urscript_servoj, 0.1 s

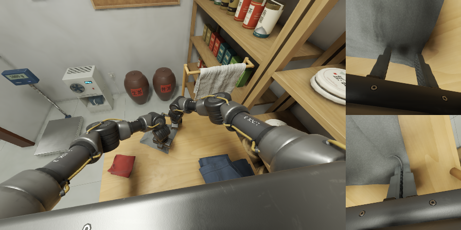R joints 62 1 -111 44 -48 -14 59, 592 -94 826, 21 0 -98, 95 -23 20, 2. L joints 53 -3 -94 59 -67 -30 116, 440 2 824, 0 0 -100, -51 -86 0, 42. Torso joints 938. Base. Head -9 54. Camera 122 -11 1624, 58 -9 -81, -15 -99 0
servoj([1.0900, 0.0126, -1.9339, 0.7727, -0.8307, -0.2447, 1.0248]) # right
rq_move(250) # right
servoj([0.9247, -0.0467, -1.6459, 1.0232, -1.1663, -0.5195, 2.0165]) # left
rq_move(157) # left
set_torso([0.938])
set_base([0.000, 0.000, 0.0000])
set_head([-0.1489, 0.9490])

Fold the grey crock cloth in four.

rq_move(249) # right
servoj([0.9188, -0.0585, -1.6518, 0.9927, -1.1484, -0.5133, 1.9955]) # left
set_head([-0.1507, 0.9486])
